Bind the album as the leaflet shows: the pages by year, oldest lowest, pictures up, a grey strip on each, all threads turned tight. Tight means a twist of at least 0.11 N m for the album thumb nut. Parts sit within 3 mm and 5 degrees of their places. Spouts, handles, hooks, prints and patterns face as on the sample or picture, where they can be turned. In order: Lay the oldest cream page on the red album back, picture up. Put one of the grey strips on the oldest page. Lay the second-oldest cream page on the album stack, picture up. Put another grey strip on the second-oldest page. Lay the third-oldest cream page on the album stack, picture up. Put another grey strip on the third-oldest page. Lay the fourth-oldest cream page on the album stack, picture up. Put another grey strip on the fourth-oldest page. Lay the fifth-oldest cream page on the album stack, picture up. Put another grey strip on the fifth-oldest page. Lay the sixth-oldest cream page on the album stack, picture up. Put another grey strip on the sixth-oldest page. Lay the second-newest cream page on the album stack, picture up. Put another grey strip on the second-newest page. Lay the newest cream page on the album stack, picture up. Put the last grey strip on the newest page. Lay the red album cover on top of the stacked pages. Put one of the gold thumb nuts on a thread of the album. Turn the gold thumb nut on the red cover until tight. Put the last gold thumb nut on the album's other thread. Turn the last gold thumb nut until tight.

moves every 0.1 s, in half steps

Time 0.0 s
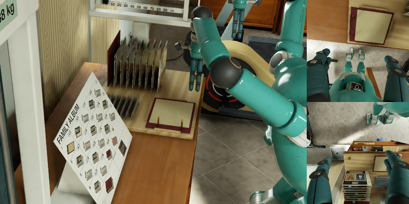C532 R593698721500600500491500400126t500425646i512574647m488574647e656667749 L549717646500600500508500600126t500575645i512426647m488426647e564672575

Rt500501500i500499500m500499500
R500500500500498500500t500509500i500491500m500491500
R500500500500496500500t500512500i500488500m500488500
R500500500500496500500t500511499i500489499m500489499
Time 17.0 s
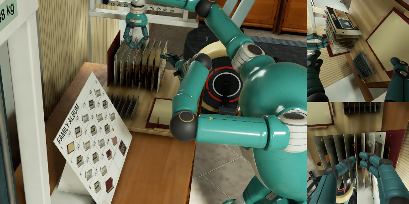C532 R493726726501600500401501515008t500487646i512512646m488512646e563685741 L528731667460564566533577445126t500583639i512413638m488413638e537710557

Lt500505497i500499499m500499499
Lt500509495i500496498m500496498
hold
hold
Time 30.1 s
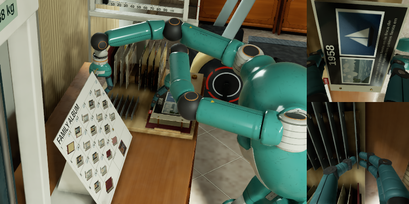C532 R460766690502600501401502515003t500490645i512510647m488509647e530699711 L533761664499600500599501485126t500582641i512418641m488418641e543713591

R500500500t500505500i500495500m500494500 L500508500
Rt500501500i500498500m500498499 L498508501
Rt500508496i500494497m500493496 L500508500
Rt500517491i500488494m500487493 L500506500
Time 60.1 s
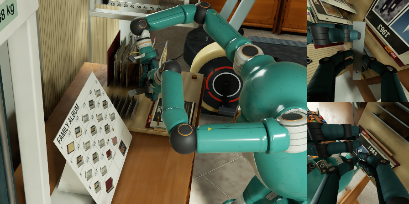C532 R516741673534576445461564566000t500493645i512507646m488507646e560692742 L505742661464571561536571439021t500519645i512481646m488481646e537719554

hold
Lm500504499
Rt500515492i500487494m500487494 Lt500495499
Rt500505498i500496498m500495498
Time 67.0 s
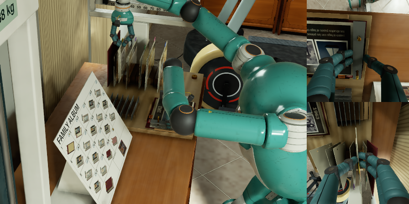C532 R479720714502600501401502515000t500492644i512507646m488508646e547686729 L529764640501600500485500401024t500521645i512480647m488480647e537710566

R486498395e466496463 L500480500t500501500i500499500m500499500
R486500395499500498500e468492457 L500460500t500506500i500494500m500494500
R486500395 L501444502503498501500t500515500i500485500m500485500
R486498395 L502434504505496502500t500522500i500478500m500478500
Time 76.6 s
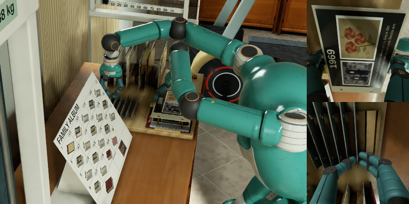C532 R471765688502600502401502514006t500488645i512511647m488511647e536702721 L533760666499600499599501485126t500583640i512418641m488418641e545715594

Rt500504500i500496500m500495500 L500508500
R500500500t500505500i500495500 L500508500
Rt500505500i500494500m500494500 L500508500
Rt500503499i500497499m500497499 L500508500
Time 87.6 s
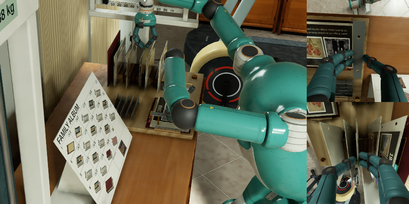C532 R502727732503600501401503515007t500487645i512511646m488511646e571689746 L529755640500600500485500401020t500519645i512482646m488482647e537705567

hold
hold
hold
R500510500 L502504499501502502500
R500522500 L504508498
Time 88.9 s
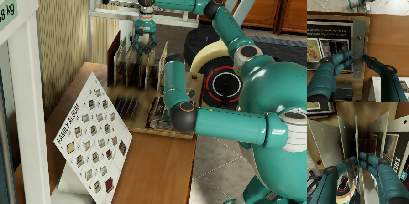C532 R502735732502600501401502515003t500489645i512509647m488509646e573690747 L529759640499600501484500401020t500519645i512482646m488482647e537708566

Rt500502500i500495500m500495500
Rt500503499i500497499m500498499 L500502500
Rt500511495i500492496m500492496
Rt500520489i500486492m500486492
Rt500522488i500484492m500484492
Ri500483492m500484492
L500500500
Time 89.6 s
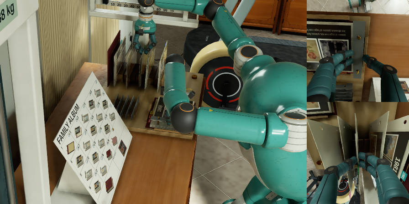C532 R502735732502600501401502515000t500491645i512507646m488507646e573690747 L529760640499600501484500401020t500519645i512482646m488482647e537708566

L500508500
R500496500 L500514500
R500482500 L500516500
R500462500 L500514500
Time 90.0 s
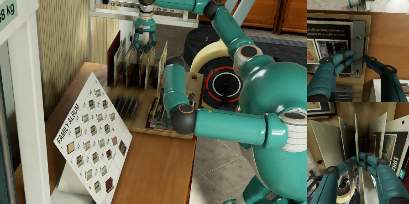C532 R502732732502600501401502515000t500491645i512507646m488507646e572689747 L529762640499600500484500401020t500519645i512482646m488482647e537710566

R501446497 L500508500
R500440489 Lt500497499i500502500
R495452460 Lt500499500i500501500m500501500
R490470428e465492481 Lt500501500i500499500m500499500
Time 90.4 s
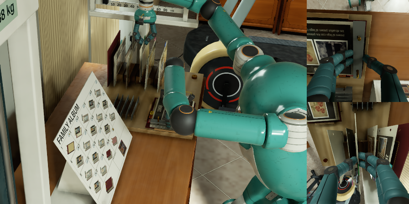C532 R502722726502600501401502515000t500491645i512506646m488507646e569689745 L529763640499600500484500401022t500520646i512481647m488482647e537710566

R486484405e459492477 L500498500t500502500i500498500m500498500
R487494396e453496473 L500494500t500500499i500500499m500500499
R486500395499500498500e451498469 L500478500t500501500i500499500m500499500
R486500395 L500462500t500506500i500494500m500493500
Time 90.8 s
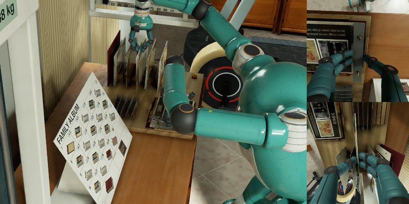C532 R498720704502600501401502515000t500491645i512506646m488507646e559687739 L529760640499600501484500401024t500521645i512480646m488480647e537709566

R486498395 L501444502504498500500t500514500i500485500m500485500
R486500395 L502438505507496501500t500521500i500478500m500478500
R486498395497500499500 L506446513512490503500t500525500i500474500m500474500
R489498402497502497500 L508464518520486504500t500527500i500473500m500473500
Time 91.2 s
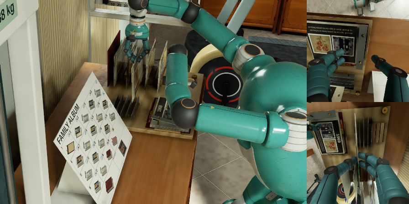C532 R495720681503600501401503515000t500491645i512506646m488507646e546687729 L530748643497600508489508401074t500546646i512455647m488455647e537704565

R498502433494512492500 L510474522521484504500t500527500i500472500m500475500
R509504467489522485500e490498487 L508476523521484504500t500525499i500476499m500473498e500494485
R517504494487528480500e504500505 L508476523521484504500t500524495i500473493m500473493
R520502506487528480500 L508474523523484503500t500523489i500476488m500475488
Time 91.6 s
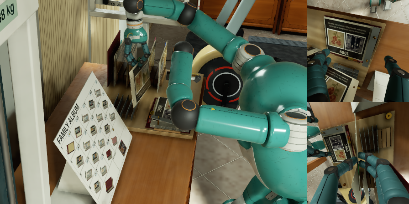C532 R497721674514599492406515531000t500491645i512506646m488507646e542687724 L531743648492597523500524403126t500578643i512422644m488422644e537703562

R519504509487528480500 L508478523523484503500i500483490
R517504510487528480500 L505480522521484504500t500510494m500491494
R519504509487528480500 L505480522521484504500t500505497
R519504509487528480500 L505482522521484504500
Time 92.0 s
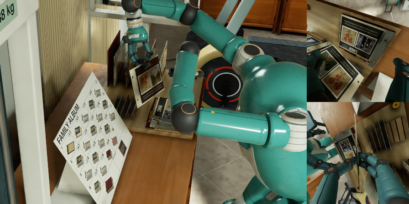C532 R502722676525594478418532548000t500491645i512506646m488507646e545689728 L532738653486591538511539409126t500592635i512410636m488410636e537704559

R519504509487528480500 L503484523521482504500
R518504507487526482500 L502486523521484504500
R521504508487526482500 L499488522522484505500
R521504508487528480500 L499490522522484505500
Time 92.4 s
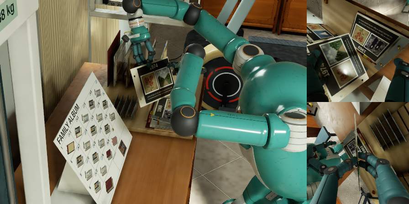C532 R506722677531588463435548559000t500491645i512506646m488507646e549691733 L532735658477584550520554418126t500592635i512410636m488410636e537706558

R521504508487528480500 L499492522523484503500
R518504507487526482500 L497494523523484503500
R517504508490524483500 L496494521521484504500
R514504507491520484500 L496494521521484504500
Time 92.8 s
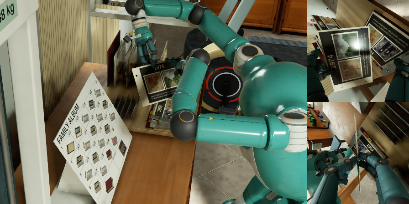C532 R510723678534579450455561565000t500491645i512506646m488507646e555692738 L531733663468574560528567432126t500592635i512410636m488410636e537710558

R511502504493514490500 L495494524521484504500
R507502501495508494500 L496496521520486504500
R503500501498504496500 L498496514515488504500
R501500502499502498500 L498496510510492502500
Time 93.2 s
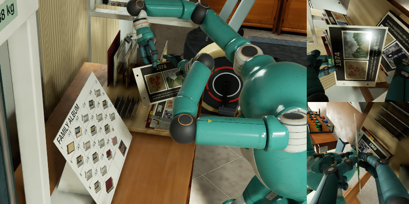C532 R511723679534577446461564566000t500491645i512506646m488507646e558692740 L530732668460565565532576444126t500592635i512410636m488410636e537714559

hold
hold
hold
L493510510
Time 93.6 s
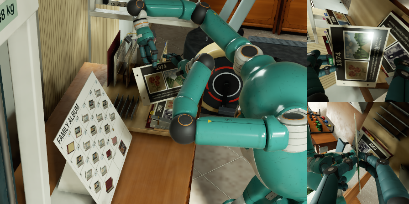C532 R512723679534576445461564566000t500491645i512506646m488507646e558692740 L530732668460564565532577445126t500592635i512410636m488410636e537714560

L489518520498498501500e500500515
L486522524
L486522524
L488520518
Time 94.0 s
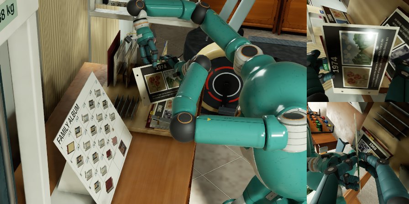C532 R512724679534576445461564566000t500491645i512506646m488507646e558692740 L527737673459565564533576444126t500592635i512410636m488410636e537715564

L491514515
hold
L499502503
Lt500494504i500504503m500504503
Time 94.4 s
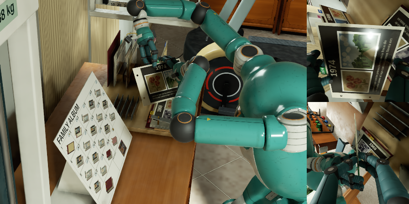C532 R512724679534576445461564566000t500491645i512506646m488507646e558692740 L526738675459564565533576444126t500592635i512410636m488410636e537717565

Lt500486509i500512508m500512508
Li500512508
Lt500498501i500501501m500501501
Lt500492503i500505501m500505501
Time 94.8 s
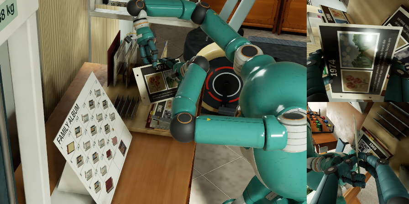C532 R511724679534576445461564566000t500491645i512506646m488507646e558692740 L526738675459564565533577444126t500584640i512416641m488416641e537717565

Lt500483506i500512504m500512504
Lt500478508i500516506m500516506
hold
Li500516506m500516506
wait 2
Rt500511495i500491496m500492497
Rt500501500i500499500m500499500
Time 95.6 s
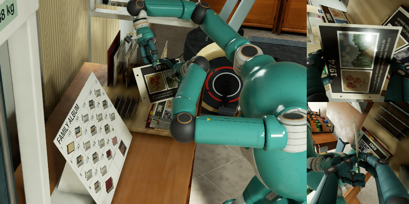C532 R511723679534576445461564566000t500491645i512506646m488507646e558692740 L526738675459564565533577445126t500581641i512418641m488418641e537717565

Rt500499500i500501500m500501500
Rt500497500i500503500m500502500
Rt500497499i500504499m500503499
Rt500497499m500503499
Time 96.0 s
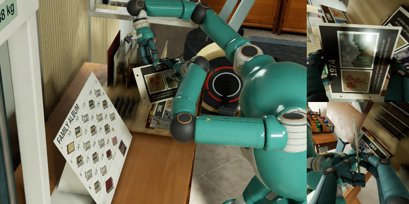C532 R511723679534576445461565566005t500488645i512509646m488510646e558692740 L526738675459564565533577445126t500581641i512418641m488418641e537717565

Rt500499500i500502500
Rm500501500
R498494505t500497501i500505501m500505501
R491480515t500496501
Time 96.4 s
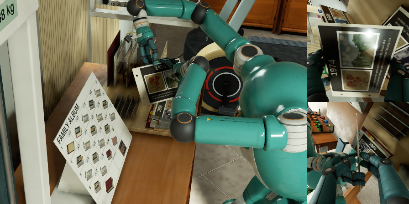C532 R511723680534576445461565566011t500485645i512513647m488514646e558692740 L526738675459564565533576444126t500581641i512418641m488418641e537717565

R481468526501498502500i500505500
R471462533502496504500t500497500
R462478528506490508500 L500500500497498499500
R455512516511480515500m500501500 L504500500495494494500
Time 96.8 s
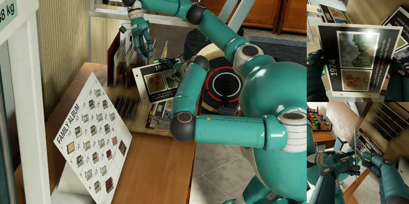C532 R506717685534578448457562565017t500482645i512517646m488516646e554691737 L526738675459565564533576444126t500581641i512418641m488418641e537716566

R450536507513474518500t500505500i500495500m500495500e459500466 L506502499493488490500
R449544503513472520500t500505500i500495500m500495500 L509504500491484484500
R449544503514472522500t500505500 L512504501489480481500
R450542505512474521500t500503499i500498499m500497499 L513504501487476480500
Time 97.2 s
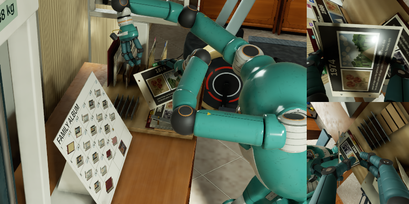C532 R493727687531588465433546558008t500487645i512512646m488512646e545692730 L529739674460575553551566445126t500581641i512418641m488418641e538714571

R450544505512474521500t500509496i500493497m500493497 L514506502486476478500
R451544504513474520500t500503499i500498499m500498499 L514506502488476477500
R455544503513474520500t500507497i500495498m500495498 L513506501488476477500
R461542500513474520500t500510496i500492497m500492497 L511508500486476478500
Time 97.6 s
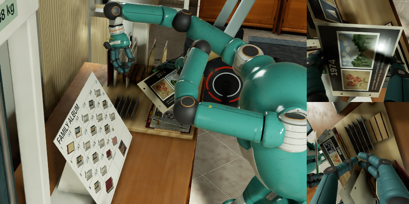C532 R484735689524594477419533548000t500492643i512509645m488508645e539695724 L531741674464584540568553449126t500581641i512418641m488418641e540711580

R471542500513476518500t500509496m500493497 L509508500485476476500
R478544499512478517500t500492504i500505503m500505503 L509512500485476476500
R484544498509480516500 L506514499486476478500
R489540496508482514500 L504516498486476478500
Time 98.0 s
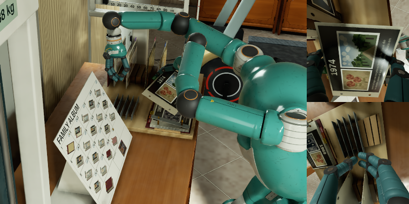C532 R478746689514598490407517534003t500490645i512510646m488509646e538698723 L533744674476594523586532460126t500581641i512418641m488418641e542709588

R494540496510482513500 L503516497486476478500
R498540495509482511500 L503518497486476478500
R498538495508484512500m500501500e506502508 L501520497486476478500
R498538495508484512500 L501520497486476478500t500482507m500516507
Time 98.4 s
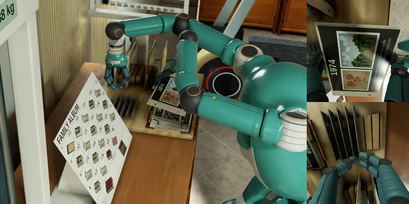C532 R477754688507600498403507522006t500488646i512511647m488511647e539699724 L534748673489599509596512475126t500581641i512418641m488418641e545709595

R498532496507486510500 L501522497487480482500
R499526498505490506500 L499530498491484484500e508502514
R497514499502494505500 L498530496493490490500e503498507
L499526498e500498500
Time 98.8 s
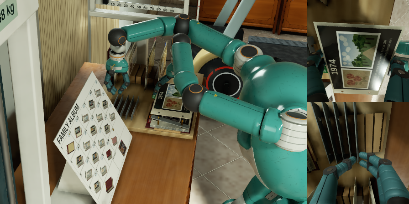C532 R477759688502600501401502515006t500488646i512511647m488511647e539701725 L534753672499600502599502484126t500582641i512418641m488418641e547710598

R500500500500500500500 L500520500500498500500e498500495
R500500500
hold
hold
hold
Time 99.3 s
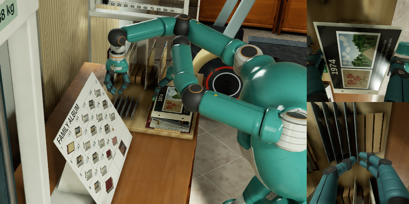C532 R477759688502600501401502515006t500488646i512511647m488511647e539701725 L534756672499600502599502485126t500582641i512418641m488418641e547710598

hold
L500500500
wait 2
R499514498 L501512502489502500500
R501526497 L501524502481502502500
R502530499 L501520502486500502500
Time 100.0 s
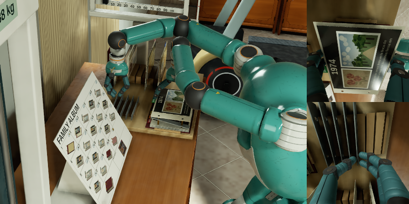C532 R477763687502600501401502515006t500488646i512511647m488511647e539702725 L534759672498600494599501484126t500582641i512418641m488418641e549709602

R500524500 L500512500
R499514498 L499508498i500516507m500515506
Rt500504500i500496500m500495500 L500508500
R500502500t500505500i500495500 L500508500
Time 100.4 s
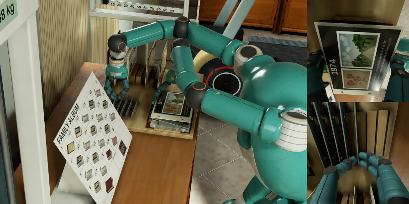C532 R477765687502600501401502515002t500490646i512509647m488509647e539703725 L534761672498600493599501485126t500582641i512418641m488418641e550710603

Rt500505500i500495500m500494500 L501508502
Rt500503499i500497499m500497499 L500508500
Rt500512494i500491496m500490495 L500508500
Rt500520488i500485492m500484491 L500506500
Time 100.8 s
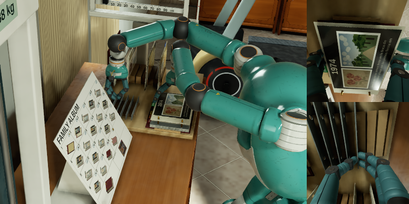C532 R477765687502600501401502515000t500492645i512507647m488507647e539703725 L534763672498600493599501485126t500582641i512418641m488418641e550711603

Rt500522487i500483491m500483491
Ri500483491m500482491
hold
hold
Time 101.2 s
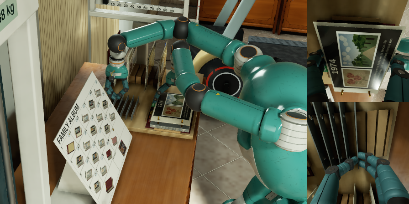C532 R477766687502600501401502515000t500493645i512507646m488507646e539703725 L534763672498600493599501485126t500582641i512418641m488418642e550712603

L500506500
L502512499
L501512497
L499510498
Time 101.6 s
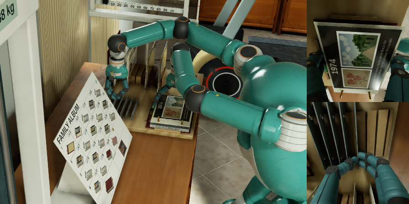C532 R477766687502600501401502515000t500493645i512507646m488507646e539703725 L534765671498600493599501485126t500582641i512418641m488418641e550713603

hold
Lt500486506i500512505m500511504
Lt500495502i500504502m500504502
L501498502t500501500i500499500m500499500
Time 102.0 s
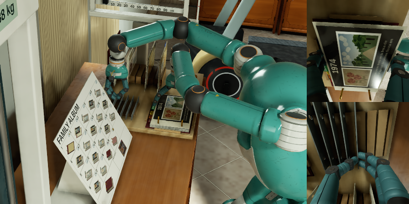C532 R477765687502600501401502515000t500493645i512507646m488507646e539703725 L534766672498600493599501485126t500583640i512417641m488418641e550713603

L500496500t500502499i500498499m500498499
L500492500t500503498i500497498m500497498
L500480500i500498498
R500496500 L500464500t500496503i500504503m500504503
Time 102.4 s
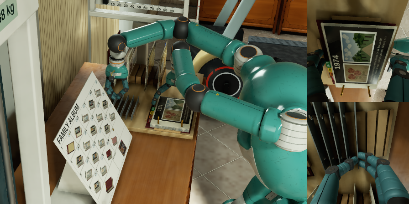C532 R477765687502600501401502515000t500493645i512507646m488507646e539703725 L534763672498600493599501485126t500586639i512414639m488415640e550712603

R503482501 L499446498t500489507i500511507m500511507e501462497
R503464501 L500436496501502502500t500489506i500511507m500512506e499446492
R505446498499502498500 L498444486506510508500t500489503i500513504m500513504e485454472
R511438495498506495500 L497456473511516515500t500492501i500513502m500511502
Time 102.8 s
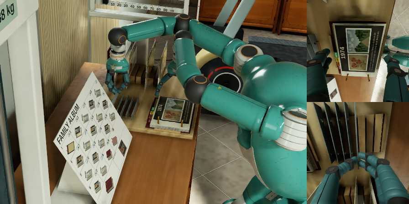C532 R477758687502600501401502516000t500493645i512507646m488507646e539701725 L534751671495600495598504482126t500574645i512426646m488427646e549703600

R523452492493514490500 L494468463514520516500i500512500m500513500
R535472489491524484500 L493476464514522518500i500512500m500512500
R540482487487528482500 L493478464514522518500t500497500i500511500m500511500
R542486486487526480500 L493480464514522518500t500490500i500512500m500512500
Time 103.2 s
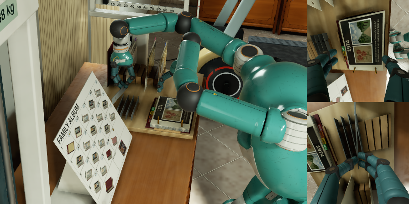C532 R485750684513599492407515533000t500493645i512507646m488507646e541698727 L532745662480598509591522466107t500567646i512444647m488444647e542701585

R543488488487526480500 L492482467514522518500t500489500i500512500m500512500
R542488486487526480500 L489482470514522518500t500490500i500512500m500512500
R543486488487528480500 L486482473513522518500t500491500i500512500m500512500
R542488486487528480500 L483484477513522518500t500491500i500512500m500512500
